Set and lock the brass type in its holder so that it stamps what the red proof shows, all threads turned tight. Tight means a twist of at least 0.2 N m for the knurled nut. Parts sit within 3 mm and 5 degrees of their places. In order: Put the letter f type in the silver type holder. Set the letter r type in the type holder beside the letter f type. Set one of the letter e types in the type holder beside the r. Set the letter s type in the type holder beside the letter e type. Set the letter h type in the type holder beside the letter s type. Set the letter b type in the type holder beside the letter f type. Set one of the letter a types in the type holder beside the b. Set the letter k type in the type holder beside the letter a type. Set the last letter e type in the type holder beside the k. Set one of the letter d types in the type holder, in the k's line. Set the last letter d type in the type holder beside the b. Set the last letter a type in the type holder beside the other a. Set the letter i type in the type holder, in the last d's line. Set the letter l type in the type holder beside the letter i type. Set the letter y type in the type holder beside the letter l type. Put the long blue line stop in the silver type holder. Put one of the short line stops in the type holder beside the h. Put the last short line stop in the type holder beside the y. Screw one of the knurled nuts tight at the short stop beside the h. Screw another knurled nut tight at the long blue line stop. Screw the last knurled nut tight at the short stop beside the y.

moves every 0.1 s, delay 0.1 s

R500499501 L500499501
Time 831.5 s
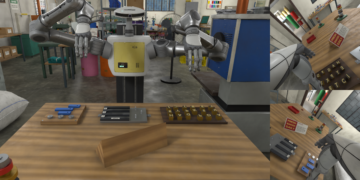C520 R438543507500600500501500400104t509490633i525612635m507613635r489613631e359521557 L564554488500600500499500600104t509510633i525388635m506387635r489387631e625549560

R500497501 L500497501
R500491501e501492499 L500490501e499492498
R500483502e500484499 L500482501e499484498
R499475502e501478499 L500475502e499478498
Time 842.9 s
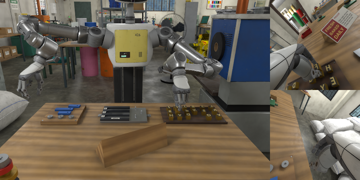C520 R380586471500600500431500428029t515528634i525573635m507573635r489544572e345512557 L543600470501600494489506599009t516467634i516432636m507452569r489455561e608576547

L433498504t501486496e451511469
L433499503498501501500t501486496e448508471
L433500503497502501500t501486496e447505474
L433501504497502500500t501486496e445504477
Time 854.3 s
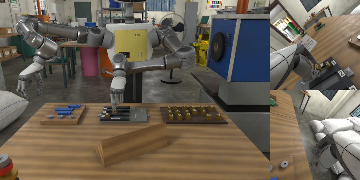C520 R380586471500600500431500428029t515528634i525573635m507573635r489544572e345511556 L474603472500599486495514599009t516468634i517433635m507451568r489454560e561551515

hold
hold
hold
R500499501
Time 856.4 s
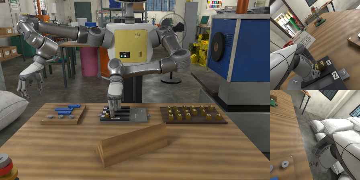C520 R380586471500600500431500428029t515528634i525573635m507573635r489544572e345511556 L472610471499600496493504600009t516468634i517433635m507451568r489454560e559553516

L498501500
hold
hold
hold
Lt501493498i501507498
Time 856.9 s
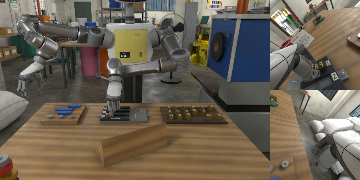C520 R380586471500600500431500428029t515528634i525573635m507573635r489544572e346511556 L472610471499600497493503600009t516467634i517433635m507451568r489454560e558553515

Lt500499500i500500501
Lt500501500i500499500
hold
L500498501t500501500i500500499
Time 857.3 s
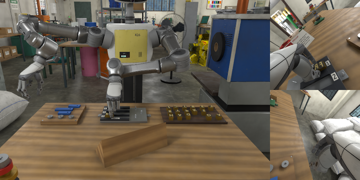C520 R380586471500600500431500428029t515528634i525573635m507573635r489544572e346511556 L471610471499600497493503600011t515468634i517431636m507451568r489454560e558553515

L500494502t500502500i500499500
L502485502i500499500
L506479502
L513484501i500499500m500501503r500501503e511490499
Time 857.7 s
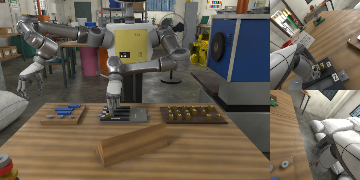C520 R380586471500600500431500428029t515528634i525573635m507573635r489544572e345511556 L472605471499600496493504600014t515470634i517430635m507451568r489454560e560551515

L522493500m500501507r500502506e519493501
L541496499i499499500m500502508r500503507e537496505
L560496500501500500500m500500506r500502507e555496511
L570495501m500499504e563494517
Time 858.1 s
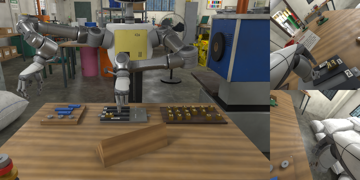C520 R380586471500600500431500428029t515528634i525573635m507573635r489544572e346511556 L492602471499600497493503600013t515470634i516428636m507453576r489457569e575549518

L570495503m500500502r500500503e560493521
L569497505m499500502e559494526
L567497506m499500502e557493530
L567498508m500500502e553491533
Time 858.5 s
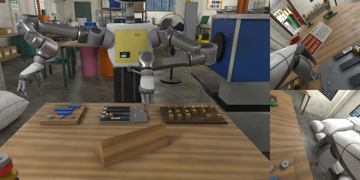C520 R380586471500600500431500428029t515528634i525573635m507573635r489544572e345511557 L517601472499600497494503600013t515470634i516428636m507453579r489457571e602546529

L567499511501499499500e551490537
L565499513e548487540
L564500516e545488544
L563502519e541489547
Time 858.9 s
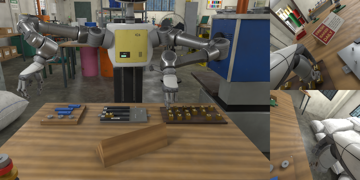C520 R380586471500600500431500428029t515528634i525573635m507573635r489544572e345511557 L545601478499600497493503600013t515470634i516428636m507453580r489457571e623541547

L562503521e537486549
L561503522500499500500e533484551
L560503524e529484553
L558504525e525482552
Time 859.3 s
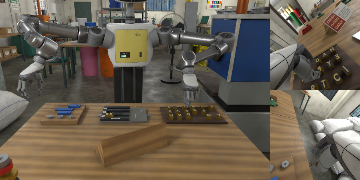C520 R380586471500600500431500428029t515528634i525573635m507573635r489544572e345511556 L571602487500600497492503600013t515470634i516428636m507453580r489457571e638534570

L554504525
L540503519
L525502512
L511501505
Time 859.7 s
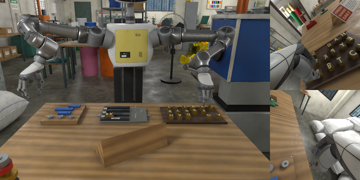C520 R380586471500600500431500428029t515528634i525573635m507573635r489544572e345511556 L588604495499600497492503600013t515470634i516428636m507453580r489457571e643528587

L503500502
hold
hold
L500506501501500499500
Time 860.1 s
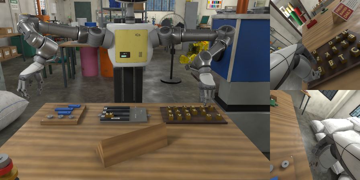C520 R380586471500600500431500428029t515528634i525573635m507573635r489544572e345511556 L589604496499600497492503600013t515470634i516428636m507453580r489457571e643528587

L500512500
L500514500
L499512501
L500509502
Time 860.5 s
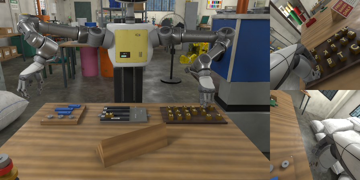C520 R380586471500600500431500428029t515528634i525573635m507573635r489544572e345511556 L589610496500600498492502600013t515470634i516428636m507453580r489457571e643531586

L500505501
hold
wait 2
Lt500498501i500504500
Lt500497501i500505500
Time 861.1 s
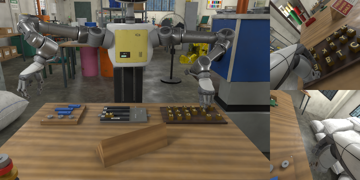C520 R380586471500600500431500428029t515528634i525573635m507573635r489544572e345511556 L589611496500600498492502600013t515470634i516429636m507453580r489457571e643532586

Lt501496500i501506500
L501499501500499500500t500498500i500502500
Lt501493498i501507498m500500499
L500499501t501488497i502512496m500500497r500500497
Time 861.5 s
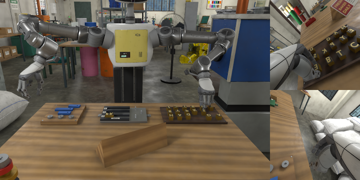C520 R380586471500600500431500428029t515528634i525573635m507573635r489544572e345511556 L589611496500600498491502600010t515469635i516431636m507453580r489457571e643532586

L500495501t501485495i502515495m500500496
L499489501t501485496r500500497
L498480501t501484496m500500497r500500497
L496474499t501484496m500500497r500500497
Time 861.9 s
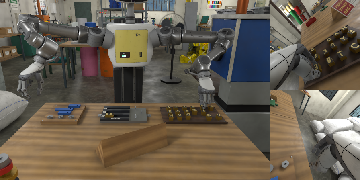C520 R380586471500600500431500428029t515528634i525573635m507573635r489544572e345511556 L589608496500600498491502600009t516468634i517433635m507453576r489457567e643530586

L490481496t501485496m500500497r500499497
L482491491499501500500t501485495m500500497r500499497e495502482
L464495482498501500500t501485495m500500497r500499497e489512463
L448495474498500500500t501485496m500500497r500499497e480521447
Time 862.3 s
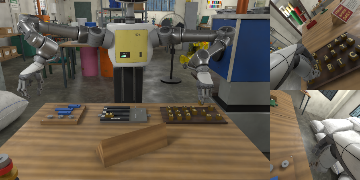C520 R380586471500600500431500428029t515528634i525573635m507573635r489544572e345511556 L583602492500600497492503600009t516468634i516433635m507453572r489456563e641530578

L438494471498500499500t501485496m500500497e472522438
L436495474497500499500t501485496m500499498r500499499e467522440
L435495477497501500500t501485496m500499498r500498499e462520443
L435496480497501500500t501485496e457520446
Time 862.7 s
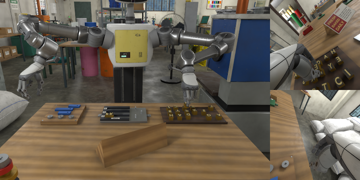C520 R380586471500600500431500428029t515528634i525573635m507573635r489544572e345511556 L554600479501600494492506600009t516468634i516433635m507452568r489454561e628539553

L434498484497500500500t501485496e453518449
L432499488497500501500t501485496e449516453
L431500491497501500500t501485496e445515457
L429501495497501500500t501485496e441515461
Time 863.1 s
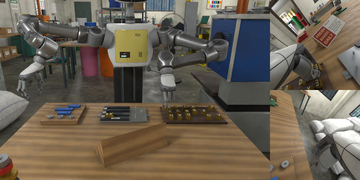C520 R380586471500600500431500428029t515528634i525573635m507573635r489544572e345511556 L528600473501600491492509599009t516468634i516433635m507452568r489453560e607546533

L428502498497500500500t501485496e437514465
L428503501497500501500t501485496e436513471
L429503503497501501500t501485496e435513477
L434503504497501500500t501485496e437509482
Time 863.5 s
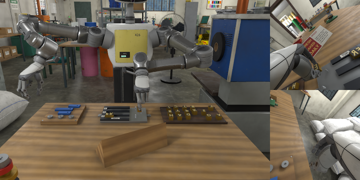C520 R380586471500600500431500428029t515528634i525573635m507573635r489544572e345511556 L497601471501599488493512599009t516468634i516433635m507452568r489453560e580551519

L450503505t501485496e451506489
L469501504498500501500t501485496e469504495
L487499502t501485496
Lt501485496
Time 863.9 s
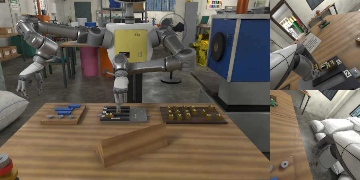C520 R380586471500600500431500428029t515528634i525573635m507573635r489544572e346511556 L478602472501599485493515599009t516468634i516433635m507452568r489453560e565553516

L501499501t501485496
Lt501485496
L501500501t501485496
L501507501500501501500t501485496
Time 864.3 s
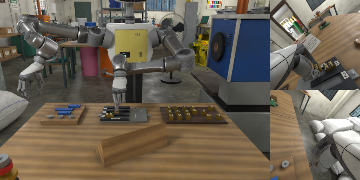C520 R380586471500600500431500428029t515528634i525573635m507573635r489544572e345511556 L478603472501599485493515599009t516468634i516433635m507452568r489453560e565553516

L501514500499502502500t501485496
L501513500t501485496
L501507501t501485496
L501503503t501485496
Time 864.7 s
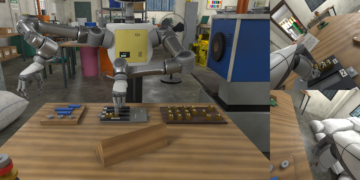C520 R380586471500600500431500428029t515528634i525573635m507573635r489544572e345511556 L478608471499599484495516599009t516468634i516433635m507452568r489453560e566557517

L500501503501500501500t501485496
L500500501504500500500t501485496
L500501499507500500500t501485496
L499502498509500500500t501485496
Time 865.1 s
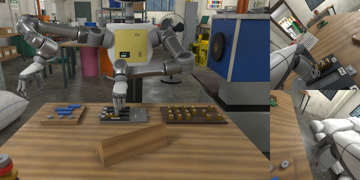C520 R380586471500600500431500428029t515528634i525573635m507573635r489544572e345511556 L478609471499599489495510599009t516467634i516432635m507452568r489453560e566557517

L498502498509500500500t501485496
L497501499506500500500t501485496e495496498
L498501500t501485496
Lt501485496
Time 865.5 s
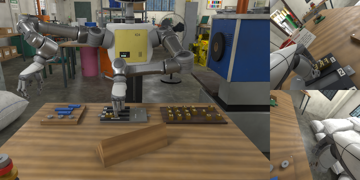C520 R380586471500600500431500428029t515528634i525573635m507573635r489544572e346511556 L477610471498600499495501600009t516467634i516432635m507452568r489453560e564555517

L500500501t501485495i503515495
Lt501485496
Lt501485496
Lt501485496
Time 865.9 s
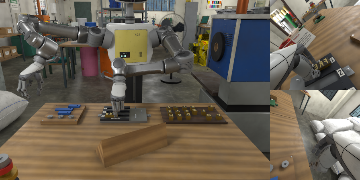C520 R380586471500600500431500428029t515528634i525573635m507573635r489544572e346511556 L476610471499600499495501600009t516467634i517433635m507452568r489453560e564555517

Lt501489497i501511497
Lt500496499i500504499
Lt500501500i500499500
hold
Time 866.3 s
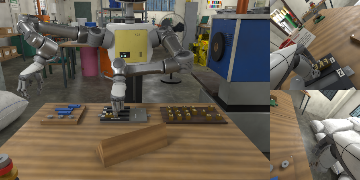C520 R380586471500600500431500428029t515528634i525573635m507573635r489544572e345511556 L476610471498600499495501600010t516468634i517432636m507452568r489453560e564555517

Lt500501500
L501498501t500501500i500499500
L501494501t499503500i500498500
L503485501
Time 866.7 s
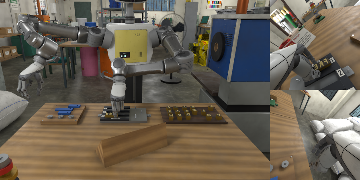C520 R380586471500600500431500428029t515528634i525573635m507573635r489544572e345511556 L476609471498600499495501600013t515470634i517429636m507452568r489453560e564555517

L506479501m500500501r500501501
L513484502m500501506r500502505
L521492504500501500500i499500500m500502508r500503507e520494502
L541496505500502500500m499501508r500502507e540495508
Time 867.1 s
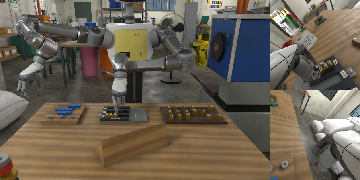C520 R380586471500600500431500428029t515528634i525573635m507573635r489544572e345511556 L480603471498600498495502600014t515471634i517428636m507453572r489455563e569552517

L559495507500503500500t500499500m499500502r500501506e557494515
L569495508500503500500m500500502e565493522
L570496508m500500502e562491526
L569496508500502499500r500500501e560490531
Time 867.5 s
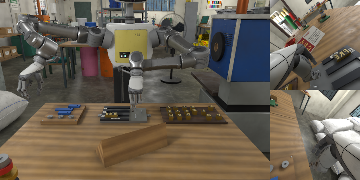C520 R380586471500600500431500428029t515528634i525573635m507573635r489544572e345511556 L508601474498600498499502600013t515470634i516428636m507454577r489456571e595549526

L568498508500503499500m500500502e558489536
L569499508501503499500m500499502e556488541
L570500508501502500500e552487545
L569501508500502500500e547484547
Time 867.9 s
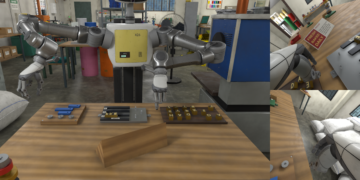C520 R380586471500600500431500428029t515528634i525573635m507573635r489544572e345511557 L537601478499600498503502600013t515470634i516428636m507453579r489457571e619544544

L568502508500503500500
L568503508500503499500
L569504508500502499500
L567504508500502500500
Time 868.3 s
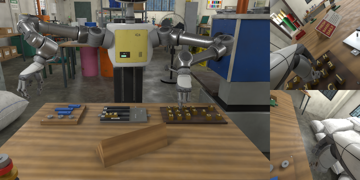C520 R380586471500600500431500428029t515528634i525573635m507573635r489544572e345511557 L562602481500600498507502600013t515470634i516428636m507453580r489457571e635537565

L563504507500502500500e519480540
L547503505
L529502504500501500500
L513501502
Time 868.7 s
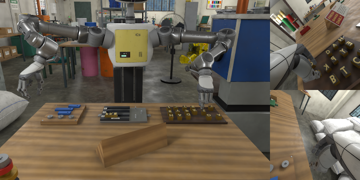C520 R380586471500600500431500428029t515528634i525573635m507573635r489544572e345511556 L585604484499600498509502600013t515470634i516428636m507453580r489457571e641530579

hold
hold
hold
L499505500500499499500
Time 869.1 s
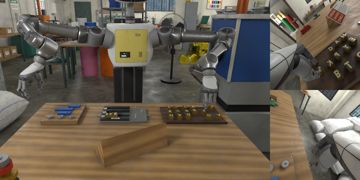C520 R380586471500600500431500428029t515528634i525573635m507573635r489544572e345511556 L587604484499600498510502600013t515470634i516428636m507453580r489457571e641530580

L499512500500498499500
L499514500500498500500
L500513501
L500508501
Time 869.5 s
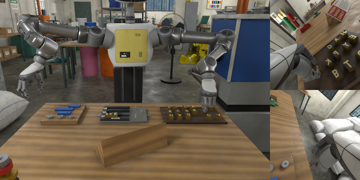C520 R380586471500600500431500428029t515528634i525573635m507573635r489544572e345511556 L587610483500600498507502600013t515470634i516428636m507453580r489457571e641534578

L500504501
L500501501
hold
hold
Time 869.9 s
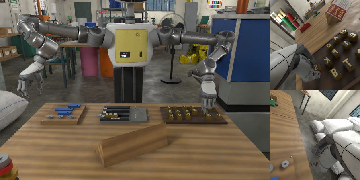C520 R380586471500600500431500428029t515528634i525573635m507573635r489544572e345511556 L587611483500600498507502600013t515470634i516428636m507453580r489457571e641535578

hold
Lt500497500i500505500
Lt501495500i501506500
Li501507500
Lt500497499i500505498
Lt501492498i501510497m500500498r500500498
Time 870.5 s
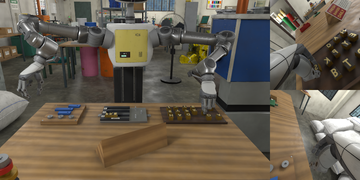C520 R380586471500600500431500428029t515528634i525573635m507573635r489544572e345511556 L587611483500600498507502600010t515469635i517432636m507453580r489457571e641535578

Lt501486496i502514495m500500496r500500497
L500495501t501484495r500500497
L500489501t501484495i502514495m500500497r500500497
L498480501t501484496m500500497r500500497
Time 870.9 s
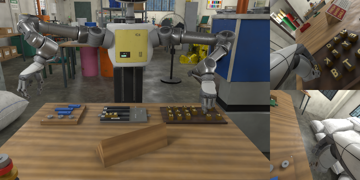C520 R380586471500600500431500428029t515528634i525573635m507573635r489544572e345511556 L587608483500600498507502600009t516468634i516433635m507453575r489456567e641534578

L495474501t501485496m500500497r500500497
L488480499t501485496m500500497r500499497
L478490499499499500500t501485496m500500497r500499497
L457495496498498500500t501485496m500500497r500499497e488511470
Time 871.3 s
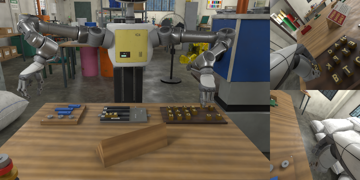C520 R380586471500600500431500428029t515528634i525573635m507573635r489544572e345511556 L580601483500600497506503600009t516468634i517433635m507452572r489455563e640532576

L437494495497497500500t501485496m500500497r500499497
L426494494497497500500t501485496m500500497
L425494494497498500500t501485496m500499498r500499499
L426496494497498500500t501485496r500499499e457523444
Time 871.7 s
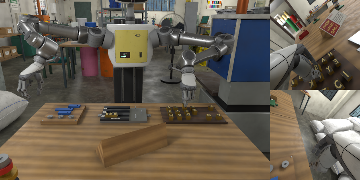C520 R380586471500600500431500428029t515528634i525573635m507573635r489544572e345511557 L553600479500600493503507600009t516468634i517433635m507452568r489454561e629541556

L426498495497497500500t501485496e449521444
L426499495497497500500t501485496e444519447
L426501494497497501500t501485496e440521453
L427502494497498501500t501485496e435517458
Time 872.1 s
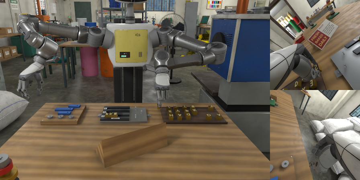C520 R380586471500600500431500428029t515528634i525573635m507573635r489544572e345511556 L521600476500599489498511599009t516468634i517433635m507452568r489454560e606550533

L427503495497498500500t501485496e433515464
L429504495497497500500t501485496e430514470
L434504496497497500500t501485496e433511477
L451503497t501485496e450506486
